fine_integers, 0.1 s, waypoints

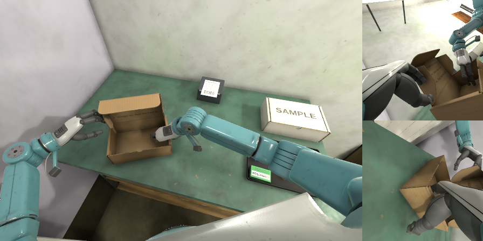R 486 -62 24, 43 -15 -89, 13 99 -10, 79, tips 15 0 125, 21 93 125, 4 94 125. L 525 171 133, 38 -69 -61, -29 54 -79, 36, tips 16 -21 124, 20 -70 124, 4 -75 125. Base. Head -15 52. Camera 110 -19 615, 60 -16 -79, -26 -97 0
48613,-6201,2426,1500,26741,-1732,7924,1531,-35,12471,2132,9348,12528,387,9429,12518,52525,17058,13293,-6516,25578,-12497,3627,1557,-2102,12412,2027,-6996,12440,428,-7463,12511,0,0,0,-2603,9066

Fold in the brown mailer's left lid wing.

48420,-6341,1625,1436,26826,-2100,8252,1537,-25,12474,2482,10118,12430,393,9390,12518,52651,14996,13236,-6370,25659,-12497,2178,1573,-2722,12245,2082,-6904,12440,426,-7122,12411,-4,39,12,-2599,9067
